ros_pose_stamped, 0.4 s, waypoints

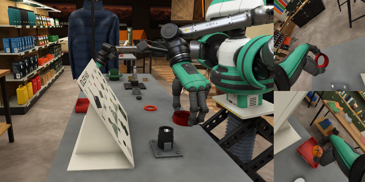R 708 -144 945, -2 1 -100, 95 30 -2, 40, tips 17 20 124, 25 75 125, 7 74 125, -10 43 56, -22 42 51. L 439 434 1032, 1 0 -100, 32 -95 0, 50, tips 14 -14 124, 24 -79 125, 6 -78 125, -10 -43 56, -22 -41 51. Base. Camera 643 950 1249, -14 -95 -27, -99 14 2
right_pose: {position: {x: 0.7075, y: -0.1440, z: 0.9450}, orientation: {x: -0.590, y: -0.808, z: 0.003, w: 0.010}}
right_gripper: {position: 0.0399}
right_thumb: {thumb_x: 0.0168, thumb_y: 0.0198, thumb_z: 0.1240}
right_index: {index_x: 0.0247, index_y: 0.0751, index_z: 0.1255}
right_middle: {middle_x: 0.0065, middle_y: 0.0743, middle_z: 0.1253}
right_ring: {ring_x: -0.0101, ring_y: 0.0432, ring_z: 0.0558}
right_little: {little_x: -0.0217, little_y: 0.0416, little_z: 0.0513}
left_pose: {position: {x: 0.4388, y: 0.4336, z: 1.0323}, orientation: {x: -0.987, y: -0.161, z: -0.004, w: 0.001}}
left_gripper: {position: 0.0495}
left_thumb: {thumb_x: 0.0145, thumb_y: -0.0138, thumb_z: 0.1243}
left_index: {index_x: 0.0241, index_y: -0.0790, index_z: 0.1255}
left_middle: {middle_x: 0.0059, middle_y: -0.0777, middle_z: 0.1253}
left_ring: {ring_x: -0.0104, ring_y: -0.0428, ring_z: 0.0557}
left_little: {little_x: -0.0219, little_y: -0.0415, little_z: 0.0511}
base: {forward: 0.0000, left: 0.0000, turn_left: 0.000}

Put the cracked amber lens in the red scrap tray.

right_pose: {position: {x: 0.7257, y: -0.1458, z: 0.9212}, orientation: {x: -0.592, y: -0.806, z: 0.001, w: 0.005}}
right_gripper: {position: 0.0255}
right_thumb: {thumb_x: 0.0188, thumb_y: 0.0558, thumb_z: 0.1120}
right_index: {index_x: 0.0217, index_y: 0.0551, index_z: 0.1205}
right_middle: {middle_x: 0.0060, middle_y: 0.0556, middle_z: 0.1191}
right_ring: {ring_x: -0.0102, ring_y: 0.0436, ring_z: 0.0555}
right_little: {little_x: -0.0212, little_y: 0.0415, little_z: 0.0513}
left_pose: {position: {x: 0.4389, y: 0.4337, z: 1.0325}, orientation: {x: -0.987, y: -0.161, z: -0.003, w: 0.001}}
left_gripper: {position: 0.0349}
left_thumb: {thumb_x: 0.0173, thumb_y: -0.0497, thumb_z: 0.1144}
left_index: {index_x: 0.0217, index_y: -0.0581, index_z: 0.1214}
left_middle: {middle_x: 0.0063, middle_y: -0.0607, middle_z: 0.1203}
left_ring: {ring_x: -0.0106, ring_y: -0.0431, ring_z: 0.0553}
left_little: {little_x: -0.0213, little_y: -0.0410, little_z: 0.0516}
base: {forward: 0.0001, left: -0.0002, turn_left: 0.000}
